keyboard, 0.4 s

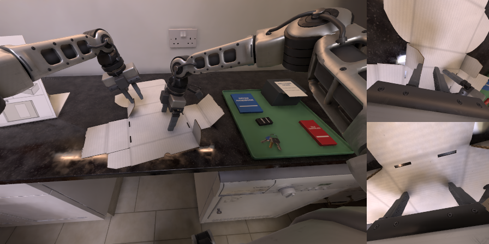R -64 377 390, -30 95 -10, 31 0 -95, 100. L -188 320 446, 25 97 9, 92 -26 29, 29. Base. Head -15 46. Camera 394, 0 72 70, 100 0 0

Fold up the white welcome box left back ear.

L> d11 f42 w4 i1 l4
